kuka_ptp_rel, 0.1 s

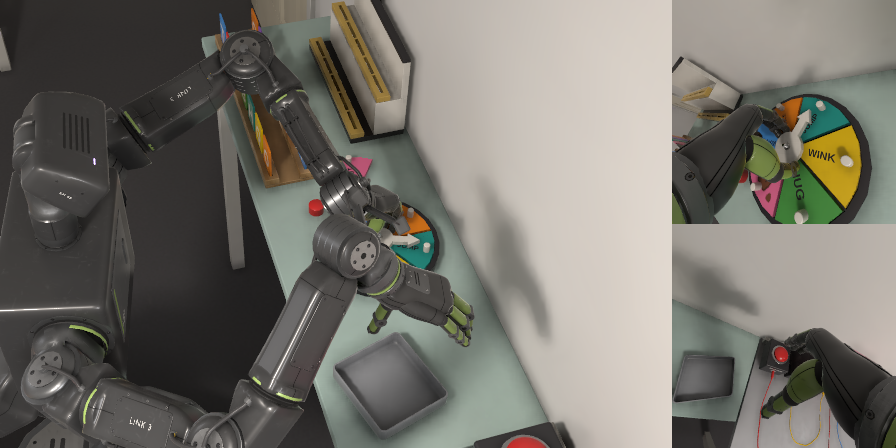R joints 114 37 -67 80 -103 103 -141, 534 -217 322, 0 0 -100, 100 0 0, 96, tips 15 -12 123, 21 106 124, 4 106 125, -13 107 122, -28 104 102. L joints 113 27 -117 97 76 -90 120, 536 178 39, 0 0 -100, -61 -79 0, 47, tips 15 -15 125, 24 -78 126, 6 -77 126, -10 -41 66, -21 -39 59. Torso joints 254. Camera 340 -1017 1478, 6 65 -76, 100 -7 2

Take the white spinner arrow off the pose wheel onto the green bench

L: PTP_REL {A1 0.23, A2 0.04, A3 0.14, A4 0.16, A5 0.18, A6 -0.22, A7 -0.02}
L: GRIP(31.3)
L: SET_thumb({thumb_x 0.0, thumb_y 1.0, thumb_z 0.0})
